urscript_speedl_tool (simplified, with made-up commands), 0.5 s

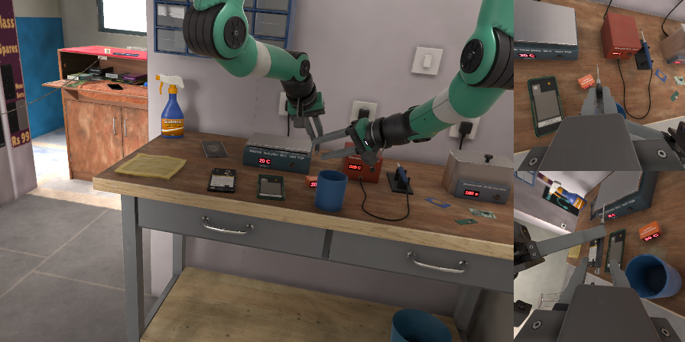R 185 294 925, -68 47 57, 60 80 6, 36. L 181 282 978, 41 77 49, 91 -34 -23, 10. Base. Camera 447, 3 37 93, 100 -8 0

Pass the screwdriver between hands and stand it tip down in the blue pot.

right: speedl(in_tool([0.000, 0.001, 0.009, -0.01, -0.01, 0.00]), a=5)
right: rq_move(140)
left: speedl(in_tool([0.000, 0.000, 0.000, 0.00, 0.00, 0.00]), a=5)
left: rq_move(254)
set_base([0.000, 0.000, 0.000])
